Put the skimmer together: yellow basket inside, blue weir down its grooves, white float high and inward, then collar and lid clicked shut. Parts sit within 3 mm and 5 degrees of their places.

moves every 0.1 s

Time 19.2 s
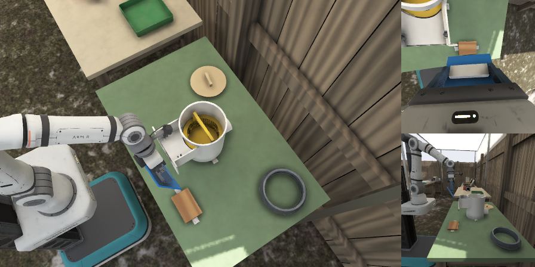C569 R468738313526593474554464424095e372643302

R505489526498506518500
R506492526499505518500
R508494526500505518500
R510495526500505518500
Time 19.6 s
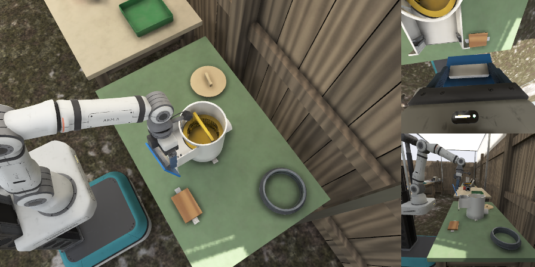C569 R471734324498596473556479420095e388647309

R510496526500505518500
R510496526501505518500
R510495525502504518500
R510497525503503518500
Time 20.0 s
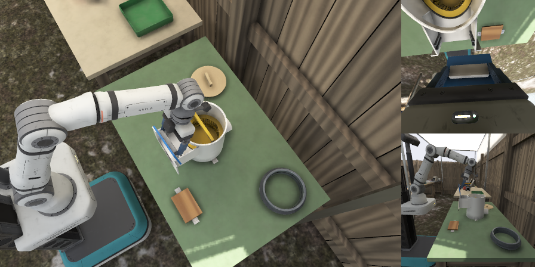C569 R475732336470592475555495416095e407656316

R509500524504502517500
R507508517503501512500
R504514509501500507500
R501510503
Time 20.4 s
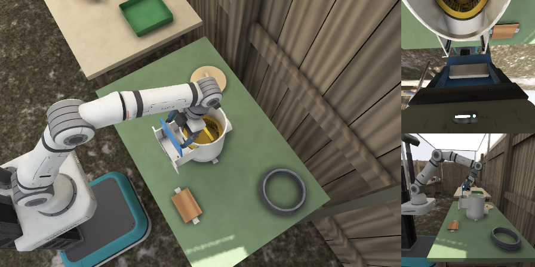C569 R478736342455587479554507416095e419666321

hold
hold
hold
R497502504501502500500
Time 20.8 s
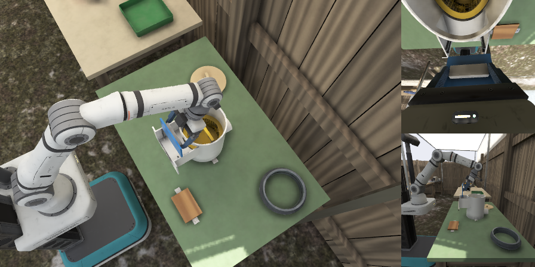C569 R478737342455587479553507416095e420666322

R495504507502504501500
R496505505502503501500
R499507502
R499508501
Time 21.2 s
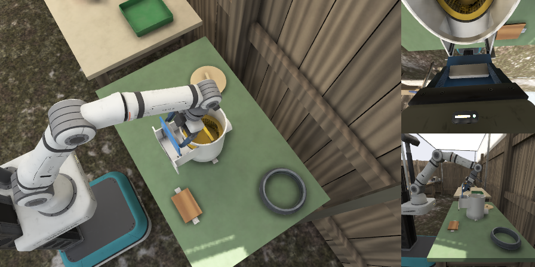C569 R477740344454587482550509414095e420666322

R499507500
R500506499
R501505498
R501506499499500499500
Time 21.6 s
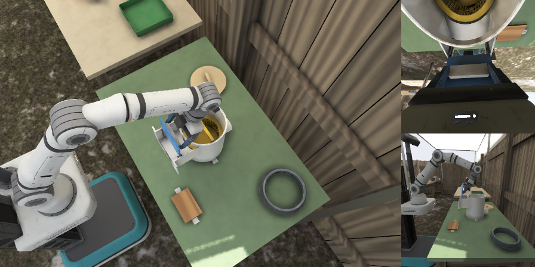C569 R477742344454587482550509414095e420667322

R500507500497500498500
R499509501496500498500
R499512501496499498500
R499515500497499498500
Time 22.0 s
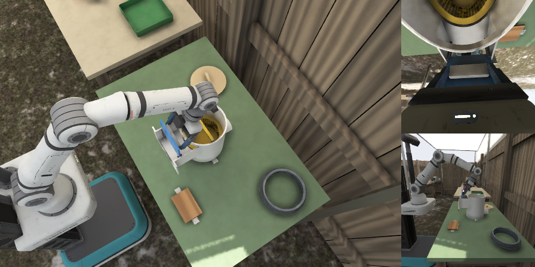C569 R476747345456587478551504414095e421667323

R500517500
R500519500
R500522500
R500521499
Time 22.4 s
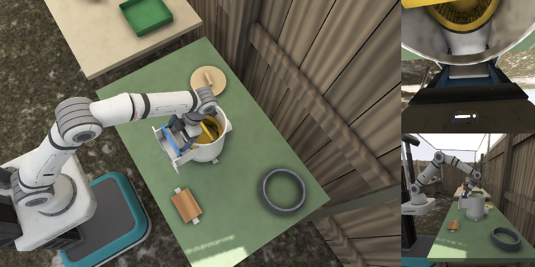C569 R476755345457587477551503414095e422669325

R499519499
R500515499
R500511500
R500508500
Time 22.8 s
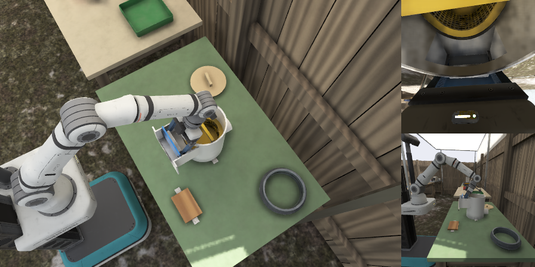C569 R476762345457587478551503414095e424671325

R500505500
hold
hold
R499501499499500499510
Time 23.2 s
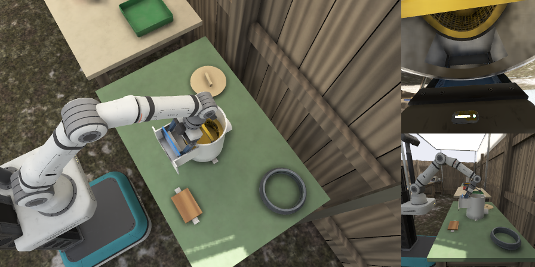C569 R476763345457587478551503414095e425672326

R499500499499500499506
R500499500
R501498499
R501496499500500500497
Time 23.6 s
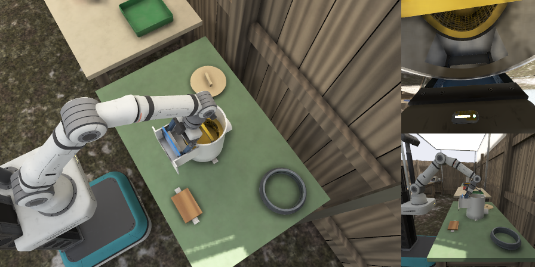C569 R476763345457587477551503414099e425671326

R503493500
R506488503
R508482505500501500503
R508470503500501499500
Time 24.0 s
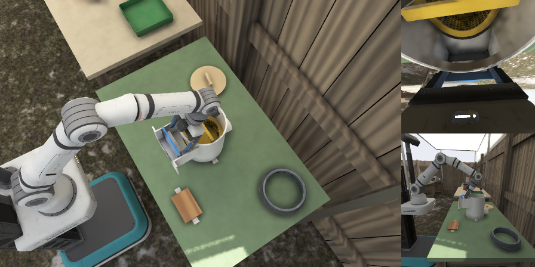C569 R479756346457587478550503414101e425672326

R509462499500501497500
R516468493500503491500
R525481487499505486500
R530492484499506483500
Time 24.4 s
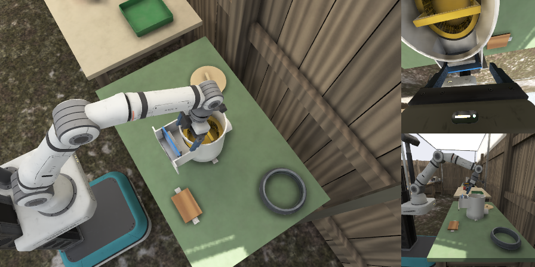C569 R487745342470593479545495411101e422668323

R531497483499506482500
R531499483499506482500
R532499482499505483500
R533499482499505483500
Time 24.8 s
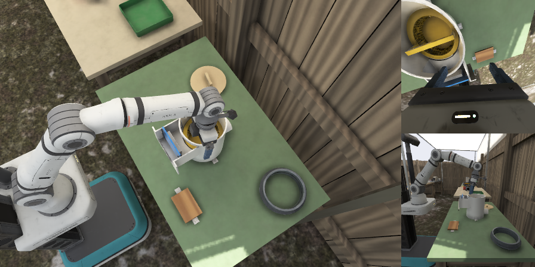C569 R501744335493598480534483408101e420665319

R534498481499505482500
R535498481500505482500
R536498481500505482500
R537500481500504482500
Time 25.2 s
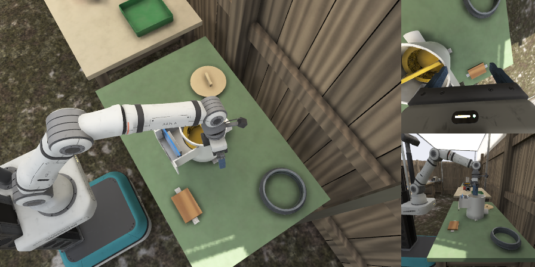C569 R517743326517596479521476405101e420664315

R538502481501504482500
R539506482501503482500
R541510484501502481500
R542515488502501481500
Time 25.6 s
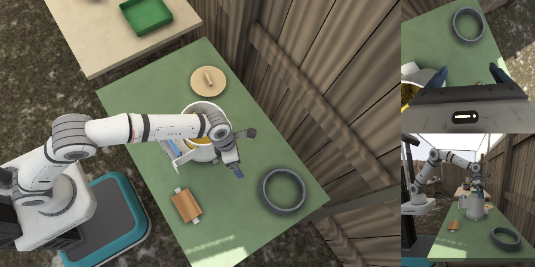C569 R534746319542589479510473404101e423666312

R543519491504500482500
R543526496505498483500
R541532501506496483500
R537537505507495485500
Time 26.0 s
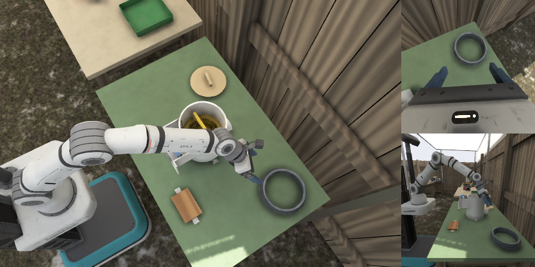C569 R553757318563577488507479402101e431673311

R534540508508494487500
R533542511509493488500
R532542512510493489500
R532542511510493489500
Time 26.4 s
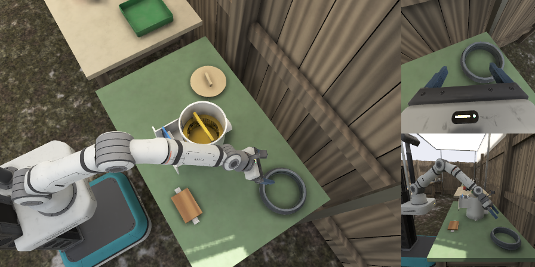C569 R567775322575566504514490401101e442687309

R531539510511493489500
R526533508510493490500
R520524505507495492500
R511513503504497495500
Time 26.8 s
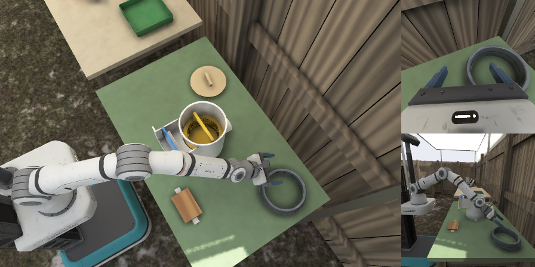C569 R577787325582554518521500402101e451703307

hold
hold
hold
R504505500500500500460
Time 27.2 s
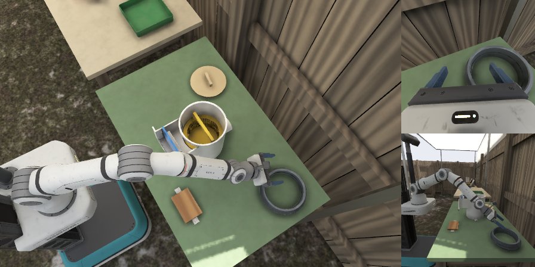C569 R578788325583553519522500402101e452705307

R507509501500500500460
R508511501500500500460
R507510501500500500460
R506510500500500500460
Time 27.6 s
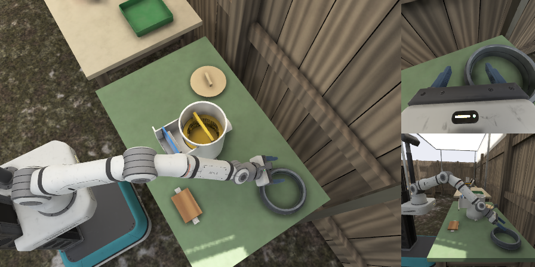C569 R581792326583553519522500402077e454710307

R506511500500500499460
R505511500500500499463
R503510501
R502506501
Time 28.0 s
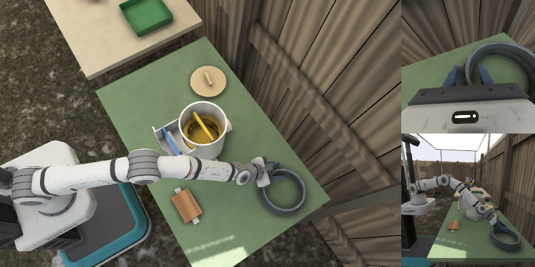C569 R583797326583553519522500402046e456716307

hold
hold
hold
R499500500500500500464
hold
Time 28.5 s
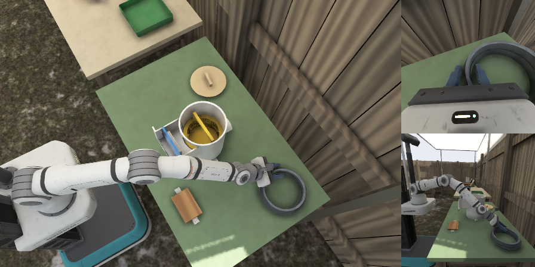C569 R583797326583553519522500402035e456717307

hold
hold
hold
hold
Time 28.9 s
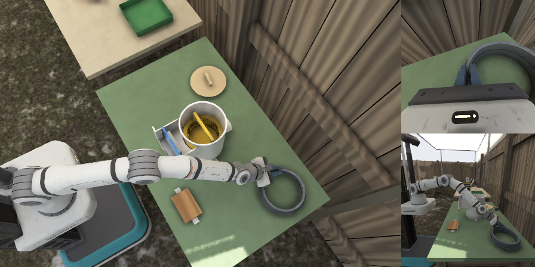C569 R583797326583553519522500402010e456716307

hold
hold
R499490500
R497474500
R491459501499500500500
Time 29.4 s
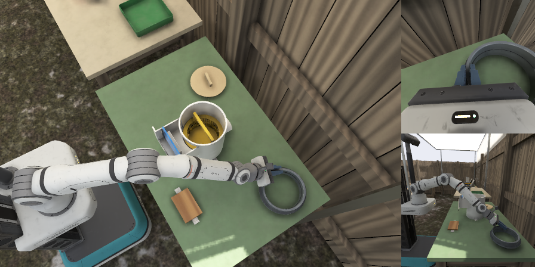C569 R582793326583553519522501402010e455713307

R481453504
R474454506
R471455507
R469456507
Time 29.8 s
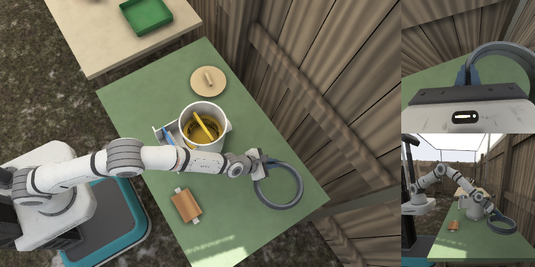C569 R572774328583553519522500402010e446692308

R469456507
R469457508
R468458511
R467462514499500500500
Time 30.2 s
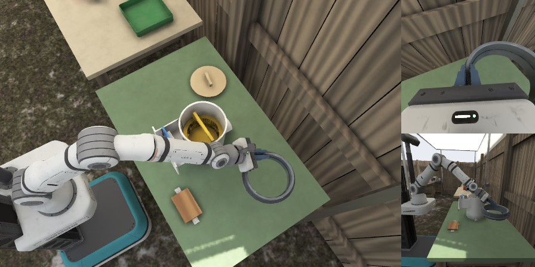C569 R558755332583553519522500402010e432674309

R466467516
R467473519
R469478521
R469482524
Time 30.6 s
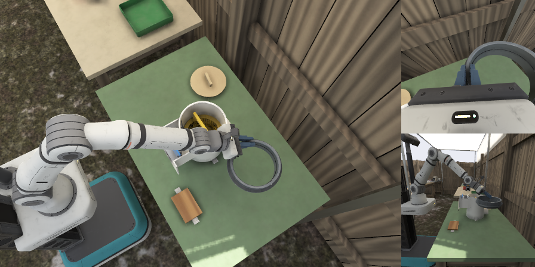C569 R544743339583553518521500402010e419663312

R468486527499499499500
R466488530
R464491533
R463493535
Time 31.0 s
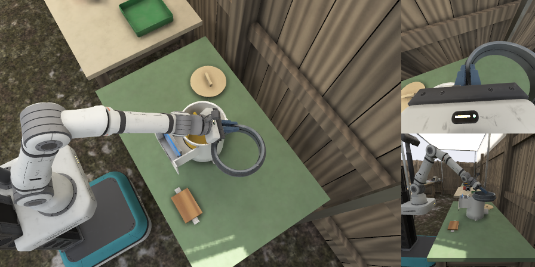C569 R529738352583552518521499402010e408656316

R463494537
R463494537
R463494537
R463495536499499500500
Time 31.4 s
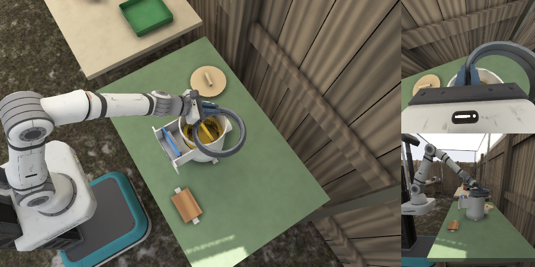C569 R513736368583553518521499402010e398653320

R464496535
R472502528
R483512517
R493514507
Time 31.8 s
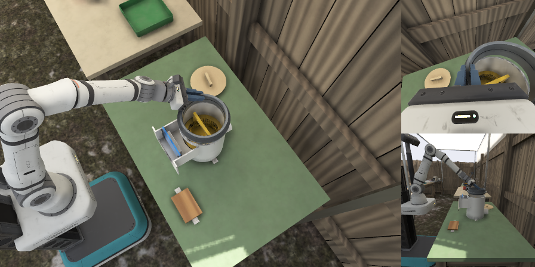C569 R501737380583553518522499402010e393652324

R498507502
hold
R500500499499500499500
hold
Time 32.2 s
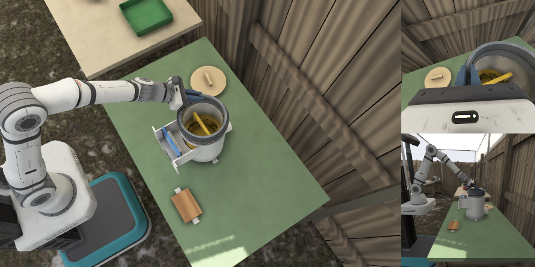C569 R500740381583553518522499402010e394652325

hold
hold
R499504499499500500500
R499509497499500501500
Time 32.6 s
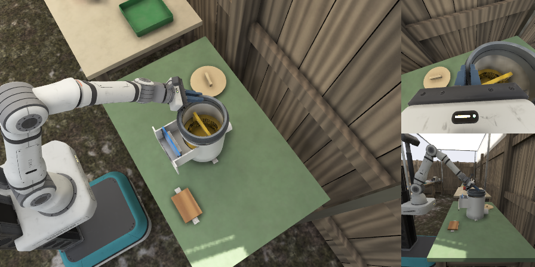C569 R500742381583553518522499402010e394653325

R500511498
R500510499
R499509500
R499509499
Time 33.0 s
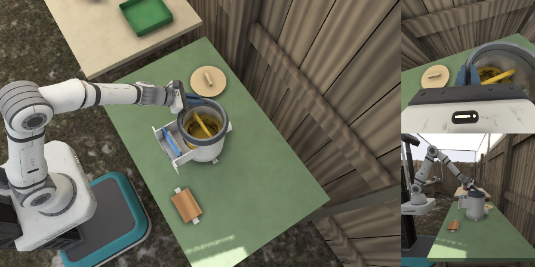C569 R500746381583553518522499402010e396654327

hold
hold
R500501500500500500540
R500500500500500500540
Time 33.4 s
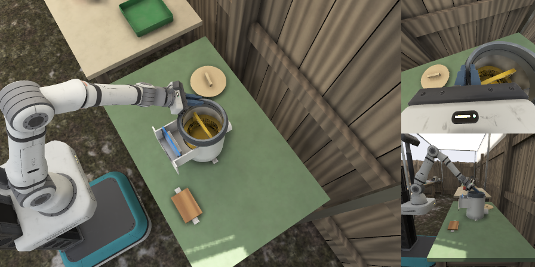C569 R500747380583553518522499402013e397654327

R500500500500500500540
R500498500500500500540
R500496500500500500540
R500493502500500500540
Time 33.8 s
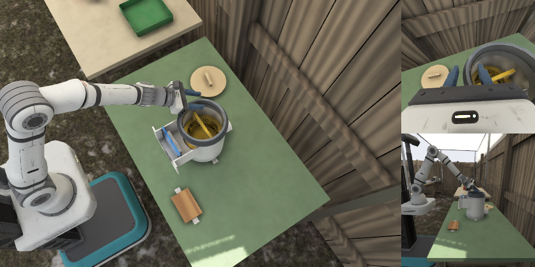C569 R500746380583553518522499402049e397654327

R499484505500499500540
R497476510500498499536
R493477525501496498500
R490486542502494498500
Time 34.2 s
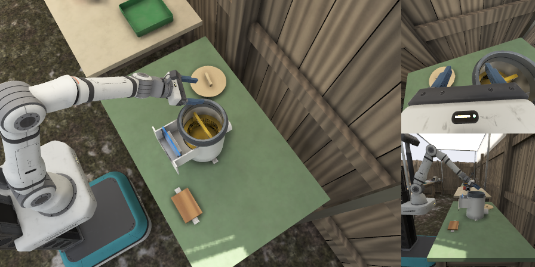C569 R498737388583552522526500404085e393652326

R491497550502494498500
R494507549502494498500
R498520544501495499500
R502531539500496501500
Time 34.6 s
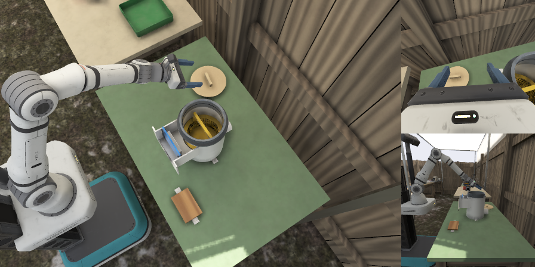C569 R496743409581550530534501406090e396657336

R505538533499497501500
R507540528499498501500
R508542526499498502500
R509544524499499502500
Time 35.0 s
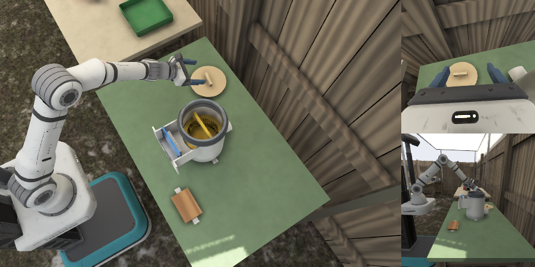C569 R500761421579553531536500407090e405669349

R510544522499499501500
R509544522
R509543522
R509542522
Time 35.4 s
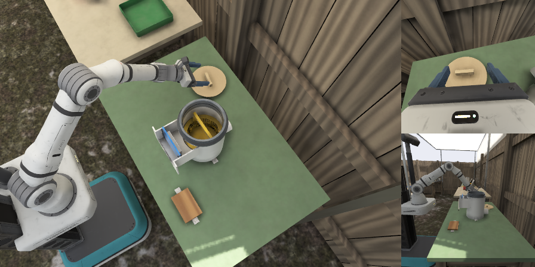C569 R504780431579554531537499407090e413684360

R507535519500499500500
R505526514
R503514507
hold
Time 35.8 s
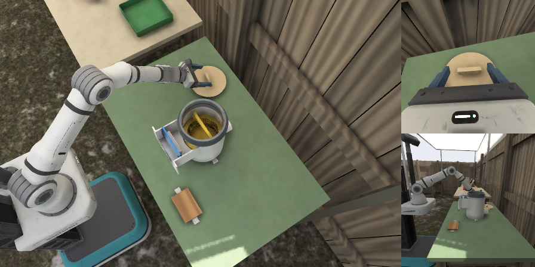C569 R506790436578554531538499407090e416695366

hold
hold
hold
hold
R505507501501501500500
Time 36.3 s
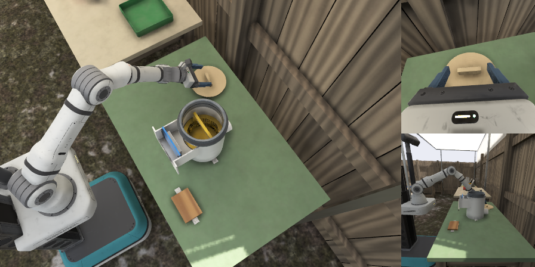C569 R506790436578553532538500407090e416695366

R509515503
R510519503501501500500
R507516502501501499500
R505514501500501499500
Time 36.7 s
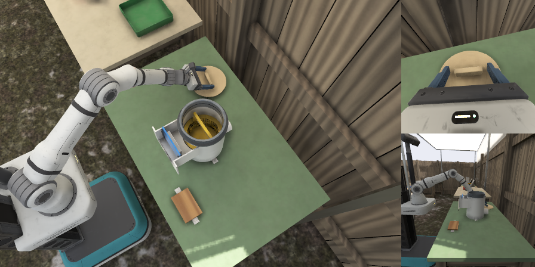C569 R510798437579553531536501407090e419702368

R503513501
R502507501
R500502500
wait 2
R500499500500500500467
hold
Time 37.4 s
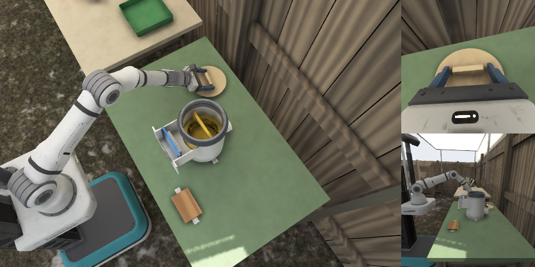C569 R511800438579553530536500407090e420705369

hold
R499500500
hold
hold
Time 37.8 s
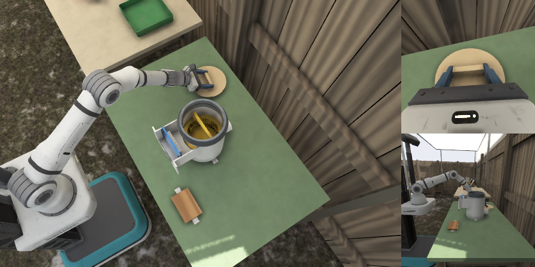C569 R511800438579553530536500407070e420705369

R500497500
R500482499
R500465496
R497454489501499500500
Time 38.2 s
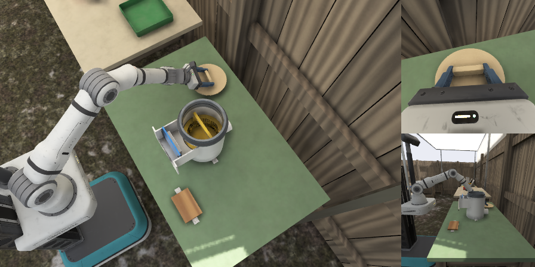C569 R511793437579553530536500407070e419700367

R496450483500498500500
R495449479500498500500
R495450478500498500500
R495451478500497500500
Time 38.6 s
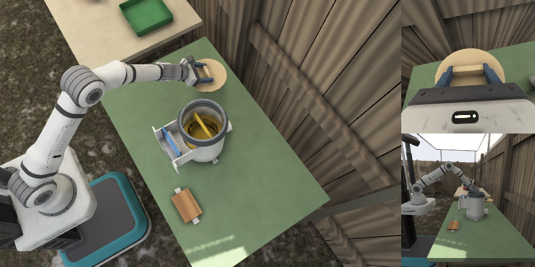C569 R508772429578553533539501408070e414682357

R495451478500497500500
R495451477500498500500
R495451477500498500500
R495453474500497500500
